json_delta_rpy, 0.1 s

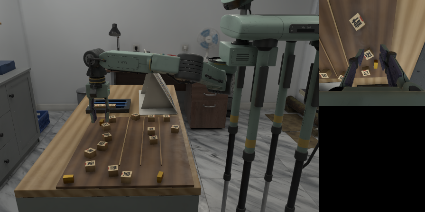R 759 187 77, 0 0 -100, 100 -3 0, 42. Base. Camera 519 1206 508, 0 -94 -35, -100 0 0

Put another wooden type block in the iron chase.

{"arm": {"position": {"x": 1.3, "y": 13.0, "z": 0.2}, "rotation": {"roll": 0.2, "pitch": 0.1, "yaw": 3.6}}}
